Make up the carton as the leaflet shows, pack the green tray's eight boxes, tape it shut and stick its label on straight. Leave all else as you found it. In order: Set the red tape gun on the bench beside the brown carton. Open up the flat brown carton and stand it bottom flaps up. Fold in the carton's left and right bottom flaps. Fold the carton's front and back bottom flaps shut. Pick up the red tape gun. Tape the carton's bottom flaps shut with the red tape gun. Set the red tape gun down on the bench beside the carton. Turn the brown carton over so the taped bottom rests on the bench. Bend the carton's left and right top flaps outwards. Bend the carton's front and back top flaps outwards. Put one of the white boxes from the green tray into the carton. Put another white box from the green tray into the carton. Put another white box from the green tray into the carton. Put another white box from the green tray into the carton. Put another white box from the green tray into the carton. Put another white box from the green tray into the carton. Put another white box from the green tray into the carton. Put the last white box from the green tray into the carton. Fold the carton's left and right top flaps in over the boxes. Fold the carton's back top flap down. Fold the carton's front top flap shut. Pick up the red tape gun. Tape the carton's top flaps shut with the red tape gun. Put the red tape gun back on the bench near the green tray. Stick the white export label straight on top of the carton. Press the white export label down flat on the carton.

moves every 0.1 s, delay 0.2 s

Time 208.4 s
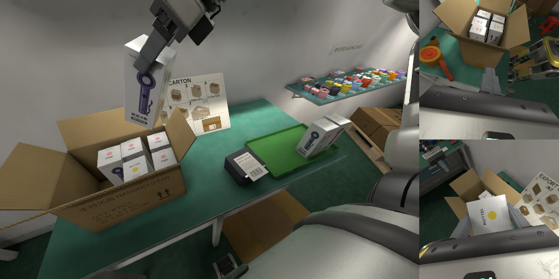C544 R467516322428568510508493599073e580494314 L369561277572558538547500412000e372534198 E474544

R456506476501486491500
R457510478501486490500
R459515480501487489500e441495498
R462520482501488488500e441499494
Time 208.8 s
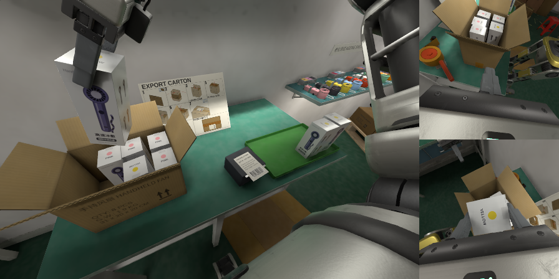C544 R447519312438579497485492599073e556488318 L369561277572558538547500412000e372534198 E474544

R464524484501488488500e442506493
R469527487500489489500e448511492
R475527491500491490500
R484519495501494493500
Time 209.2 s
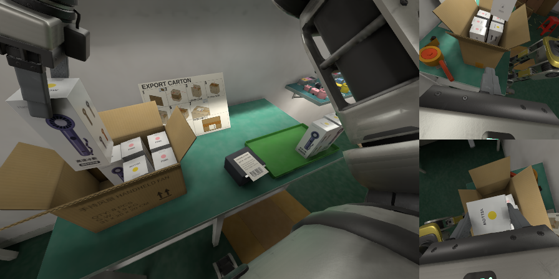C544 R430529304457589487465497593073e529488317 L369561277572558538547500412000e372534198 E474544

R491510497501497497500
R497503499
hold
hold
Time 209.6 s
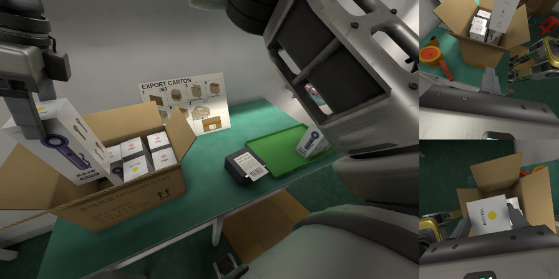C544 R424536302466593484457500590073e515492313 L369561277572558538547500412000e372534198 E474544

R499518500500501500500
R498537500
R499544501
R501541501
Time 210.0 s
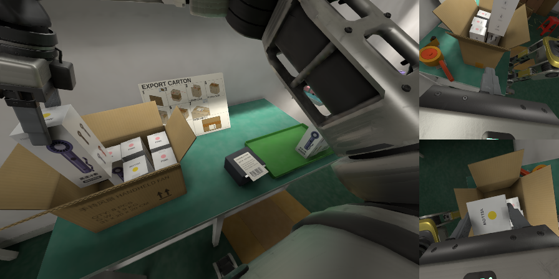C544 R424542302466593485458500591073e514494314 L369561277572558538547500412000e372534198 E474544

R502541500
R503542501
R506543503e501515507
R509543504e502515507
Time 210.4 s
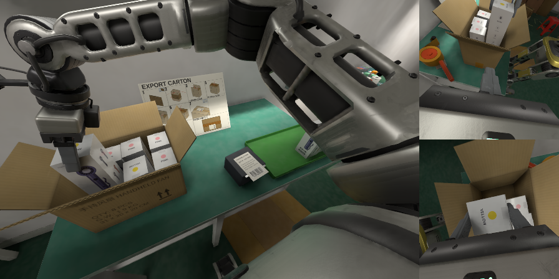C544 R424561302466593485458500591073e514502318 L369561277572558538547500412000e372534198 E474544

R507541503e500517506
R504537501e497518504
R501530500e496515502
R501524500e496512501
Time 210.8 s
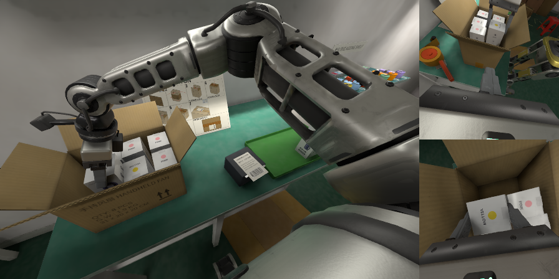C544 R426581304466593484458500591073e514509321 L369561277572558538547500412000e372534198 E474544

R501514500e497507500
R500506500500500500507e499503500
Re499501500
hold
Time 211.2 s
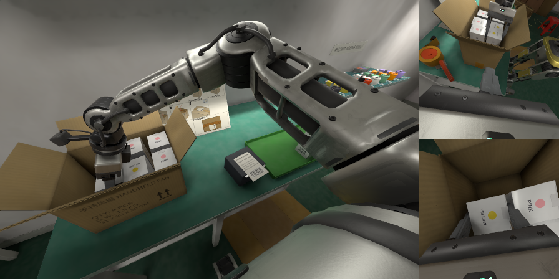C544 R427590304466593485458499591073e513514322 L369561277572558538547500412000e372534198 E474544

hold
hold
hold
R500478499
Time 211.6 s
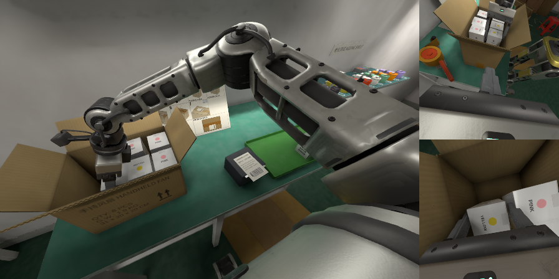C544 R427590304466593485458499591080e513515322 L369561277572558538547500412000e372534198 E474544

R503455500499500499510
R514449506500499499500
R527457512501498498500
R536465515503499496500
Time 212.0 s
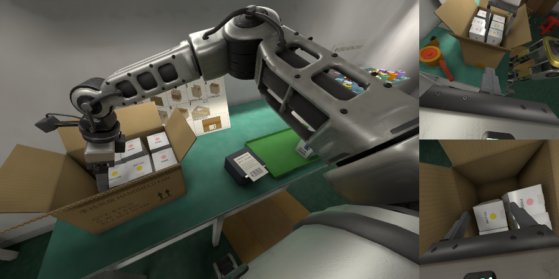C544 R428577304466593484458500591090e515510322 L369561277572558538547500412000e372534198 E474544

R542471515505500495500
R546477516507501493500e535474498
R549482517509502492500e534475495
R551488518509503490500e534480494
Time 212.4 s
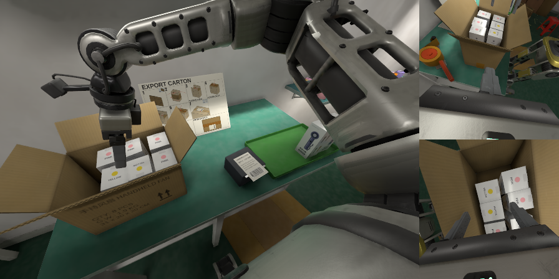C544 R445562310472595489457497590090e529500323 L369561277572558538547500412000e372534198 E474544

R553492519509503489500e532484494
R554496519509503488500e531488494
R554500520508503488500e530491494
R553503520507503488500e529495495
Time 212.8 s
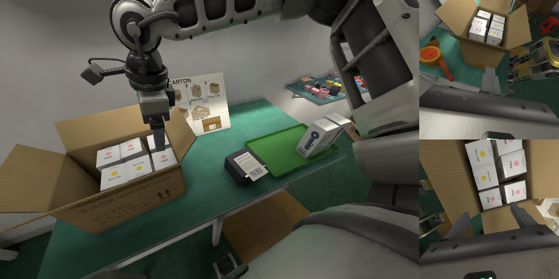C544 R467557318486599504459491591090e544491321 L369561277572558538547500412000e372534198 E474544

R553505520506503488500e528497495
R553507521506503488500
R552508521505503488500
R552509522504503489500
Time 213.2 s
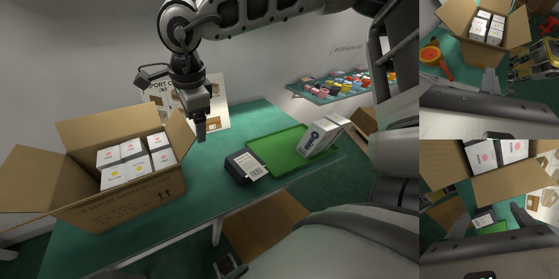C544 R491558326504599514462489592090e558488318 L369561277572558538547500412000e372534198 E474544

R551511522503503490500
R550512521503503490500e529517499
R550511521502503490500e530520498
R549512522501503491500e531524497
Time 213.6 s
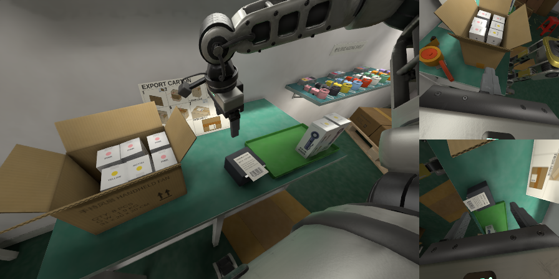C544 R514563336520596519464489593090e571492316 L369561277572558538547500412000e372534198 E474544

R549513522501502492500e529525495
R549512522501502492500e528522492
R548511521501503493500e527524491
R548511521501503494500
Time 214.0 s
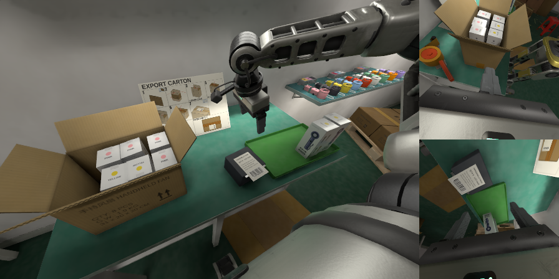C544 R536568345533593519466492594090e584502315 L369561277572558538547500412000e372534198 E474544

R549511521500502494500
R549510521500502495500e521522487
R549509520500502495500e520522486
R550508519500502496500e518520485
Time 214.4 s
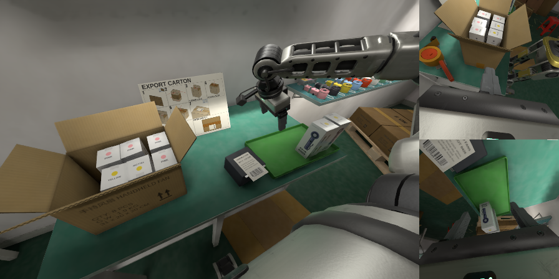C544 R558573354541589518469495595090e596512310 L369561277572558538547500412000e372534198 E474544

R550507518500502496500e516517485
R550506517500502496500
R550505516500501497500
R551503515500501498500
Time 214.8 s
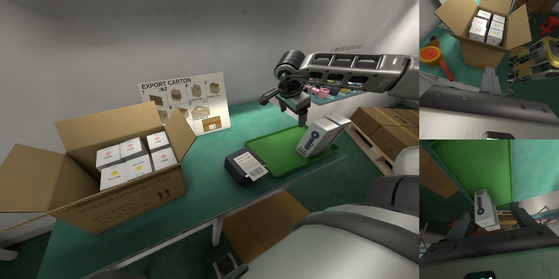C544 R580576362547587516472498596090e604520303 L369560277572558538547500412000e372534198 E474544

R551501513500501498500
R551500511500501498500
R551499511500501498500
R552497509500501498500
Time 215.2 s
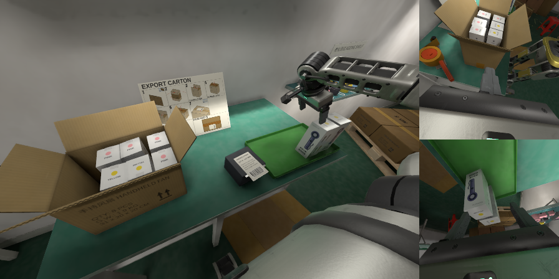C544 R603577368550585514474499597090e609525297 L369560277572558538547500412000e372534198 E474544

R552496507
R548496506
R541495504501500499500
R527496502
